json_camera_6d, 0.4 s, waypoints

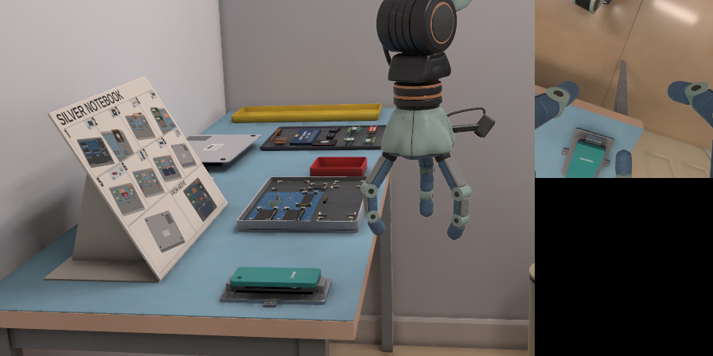R 196 54 1068, 6 97 25, -34 26 -91, 93, tips 0 -55 147, 47 27 147, -47 27 147. Base. Camera 435, -5 -97 -24
{"arm": {"position": [0.196, 0.054, 1.068], "rotation": [0.940, 0.030, -0.339, -0.335, 0.260, -0.906], "gripper": 0.093, "thumb": [0.000, -0.055, 0.147], "index": [0.047, 0.027, 0.147], "middle": [-0.047, 0.027, 0.147]}, "base": [0.000, 0.000, 0.000]}

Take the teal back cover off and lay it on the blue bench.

{"arm": {"position": [0.197, 0.058, 1.062], "rotation": [0.950, 0.020, -0.313, -0.308, 0.252, -0.917], "gripper": 0.093, "thumb": [0.000, -0.056, 0.147], "index": [0.047, 0.027, 0.147], "middle": [-0.047, 0.027, 0.147]}, "base": [0.000, 0.000, 0.000]}
